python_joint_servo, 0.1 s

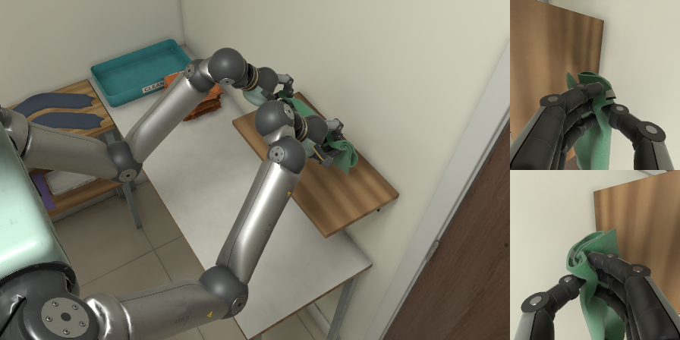R joints 48 -3 -20 88 -47 -93 -113, 740 -40 1276, 70 -1 -71, -71 1 -70, 7, tips 0 -19 145, 23 1 146, 0 7 148, -23 2 145. L joints 40 -2 -3 95 -36 -94 -140, 741 152 1263, 67 -1 -74, 74 0 67, 5, tips 0 16 146, 23 1 145, 0 -7 148, -23 -1 146. Torso joints 945. Base. Camera 179 -581 2130, 34 52 -78, 84 -54 1
right.servo_j([0.836, -0.052, -0.344, 1.533, -0.818, -1.619, -1.968])
right.gripper.move(0.007)
right.move_thumb(0.000, -0.019, 0.145)
right.move_index(0.023, 0.001, 0.146)
right.move_middle(0.000, 0.007, 0.148)
right.move_ring(-0.023, 0.002, 0.145)
left.servo_j([0.705, -0.040, -0.060, 1.656, -0.636, -1.632, -2.451])
left.gripper.move(0.005)
left.move_thumb(0.000, 0.016, 0.146)
left.move_index(0.023, 0.001, 0.145)
left.move_middle(0.000, -0.007, 0.148)
left.move_ring(-0.023, -0.001, 0.146)
torso.move(0.945)
base.move(0.000, 0.000, 0.000)

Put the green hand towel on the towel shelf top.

right.servo_j([0.890, -0.027, -0.377, 1.436, -0.795, -1.549, -1.956])
right.gripper.move(0.000)
right.move_thumb(0.000, -0.005, 0.140)
right.move_index(0.023, -0.004, 0.144)
right.move_middle(0.000, -0.003, 0.144)
right.move_ring(-0.023, -0.002, 0.144)
left.servo_j([0.745, -0.009, -0.088, 1.571, -0.625, -1.575, -2.431])
left.gripper.move(0.000)
left.move_thumb(0.000, 0.001, 0.139)
left.move_index(0.023, 0.004, 0.143)
left.move_middle(0.000, 0.004, 0.143)
left.move_ring(-0.023, 0.005, 0.144)
